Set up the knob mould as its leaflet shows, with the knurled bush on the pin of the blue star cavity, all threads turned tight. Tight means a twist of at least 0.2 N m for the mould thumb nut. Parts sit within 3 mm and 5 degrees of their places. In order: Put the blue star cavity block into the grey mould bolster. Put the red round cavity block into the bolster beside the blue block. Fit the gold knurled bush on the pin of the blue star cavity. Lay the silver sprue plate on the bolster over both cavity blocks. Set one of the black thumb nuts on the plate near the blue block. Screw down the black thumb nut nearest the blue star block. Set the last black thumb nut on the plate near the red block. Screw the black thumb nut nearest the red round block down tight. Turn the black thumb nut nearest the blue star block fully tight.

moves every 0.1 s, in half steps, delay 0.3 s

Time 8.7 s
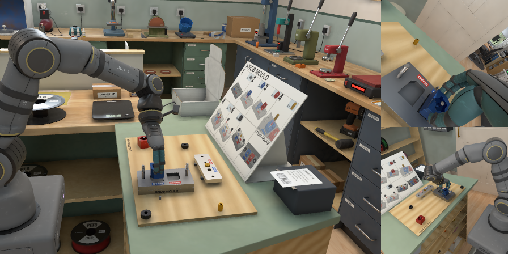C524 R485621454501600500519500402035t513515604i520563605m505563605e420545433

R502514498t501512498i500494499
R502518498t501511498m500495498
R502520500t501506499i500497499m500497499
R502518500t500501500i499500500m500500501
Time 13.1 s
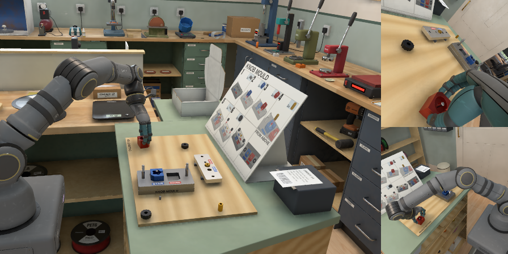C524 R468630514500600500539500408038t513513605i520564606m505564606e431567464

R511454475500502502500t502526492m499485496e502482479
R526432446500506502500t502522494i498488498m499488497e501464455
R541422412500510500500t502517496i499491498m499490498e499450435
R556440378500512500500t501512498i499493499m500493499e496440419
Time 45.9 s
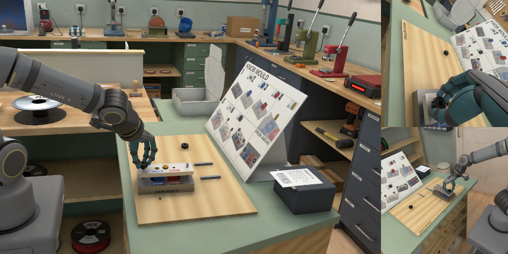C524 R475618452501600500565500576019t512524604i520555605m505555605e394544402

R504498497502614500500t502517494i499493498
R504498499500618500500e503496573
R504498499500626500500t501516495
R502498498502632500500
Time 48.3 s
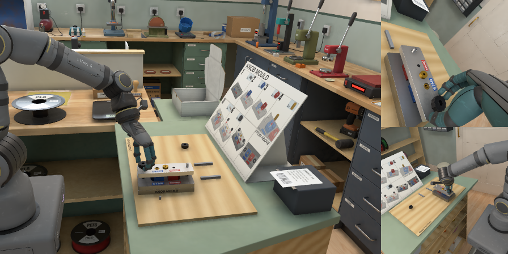C524 R475619452500600500571500429033t513516604i521562605m506562605e398540430

R504500499500384498500
R504500499500388498500
R504502497500388498500
R504500497498384498500
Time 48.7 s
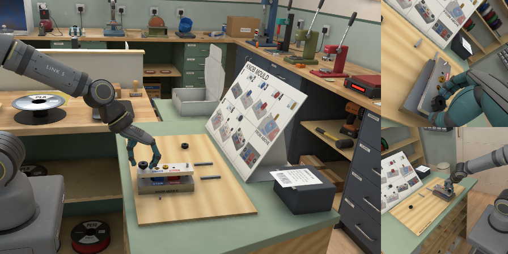C524 R475619452500600500600500501034t513516604i520562605m506562605e382541424

R504500497498376500500
R502502498498372500500e588510451
R501506496500374500500
R501508496500378498500
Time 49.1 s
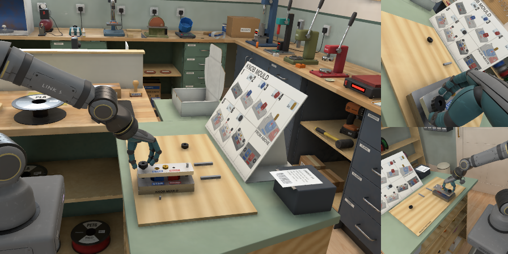C524 R475619452500600500577500564034t513516604i520562605m506562605e387542410

R502506498500374498500
R502502500500366500500t500502500i500498500m500498500
R502502500498358500500t500505500i500496500m500496500
R502502500496358501500i500496500m500496500
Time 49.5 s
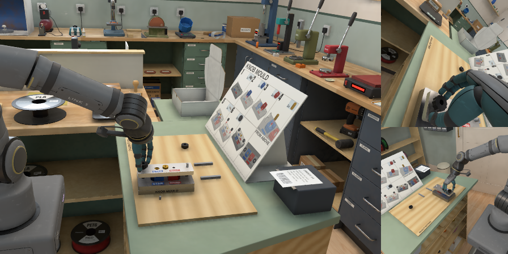C524 R475619451501600500512500599034t513516604i520562605m506562605e403544403

R500500502496374501500t500504500i500496500m500496500
R500500502496398501500t500504500i500495500m500495500e580546522
R500500500498458500500
R500500500500518500500t500505499i500497499m500498499
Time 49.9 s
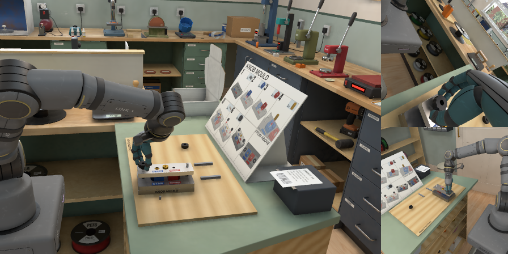C524 R475619451501600501434500575026t513520604i520559605m506559605e425554397

R500500498500576500500t501517495i499492498m499493497e442466485
R499502496500610500500t503527488i498487495m499488494
R499504496502630500500t504527488i498487495m499487494e387434507
R500504498502634500500t504527488i498485495m500485494
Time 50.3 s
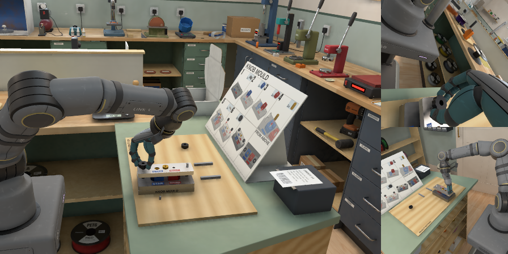C524 R475619452501600500417501556022t513522604i520556605m506556605e433559398

R502502498502632500500
R502498500500628502500t503525490m500486495e385460534
R502496500500628502500t503524491i498486496m499487495e391478518
R502494502502630500500t503521493i498488497m499489496
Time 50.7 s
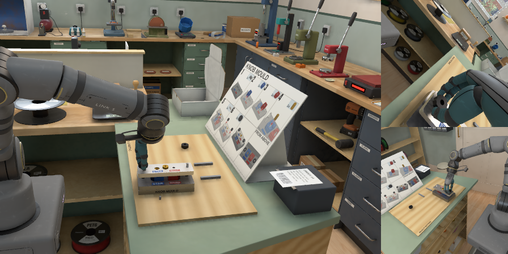C524 R475619451501600500483500598018t513525603i520556605m505556604e416549398

R502496502502628498500t502518494i498490497m500491497
R502498500502622498500t502515495i498492497m500493497
R502500500504616499500t501510497i499494498m500495498
R504498499504610499500t501509498i499495499
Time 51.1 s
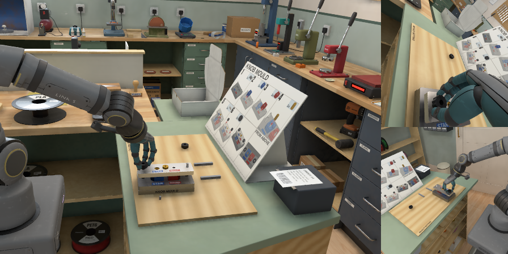C524 R475619452500600499548501588018t513525604i521555605m505556605e397543404

R504498499504608499500t501510497i499493498m500494498
R504496499502614500500t501515495i498491497m500492497
R502496500502622500500t502516495
R502496500502630500500t502518494i498491497m500491497
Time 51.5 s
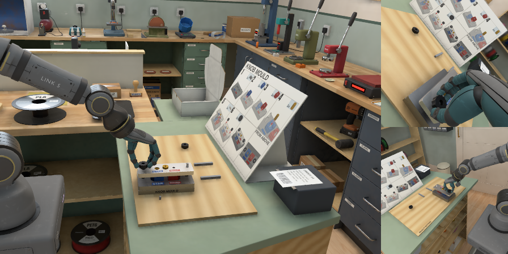C524 R475619452500600499596500527020t513523604i520556605m505556605e384541416

R502496500502634498500t502519494i498490497
R502498498502634498500
R500498498500634498500
R500500498500636498500t502518494i499491498
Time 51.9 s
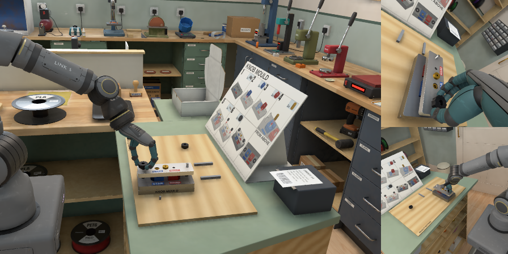C524 R475619452499600500590501456019t513524604i520555605m506555605e384541429

R500500498500636500500m499492497e640528496
R500500498500624500500t501517495
R500500498498604500500t501515496i498492498m499493498
R500500498498570500500t502514496i498493498
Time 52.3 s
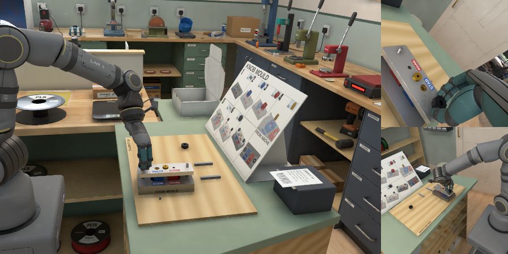C524 R475619452500600500530500405019t513523604i520555605m506555605e406541429

R500500498500536500500t502513496i499494498m500494498
R500498498500514500500t502512497m500495498
Rt501511497i499495498m500496498
Rt501512497
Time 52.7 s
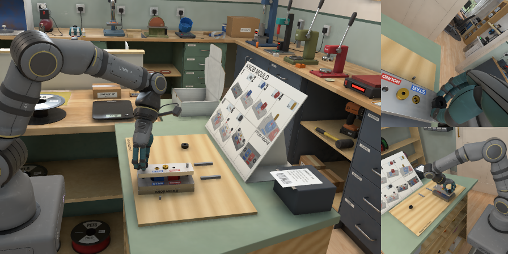C524 R475619452501600499474500404019t513523604i520555605m505555605e422546430

R500498498500498500500i499495499
R500498498500478500500t501505499i500498500m500498500
R500496498502448500500t500499500i501500500m500500501
R500496498502412500500t500499500i500501500m500501500
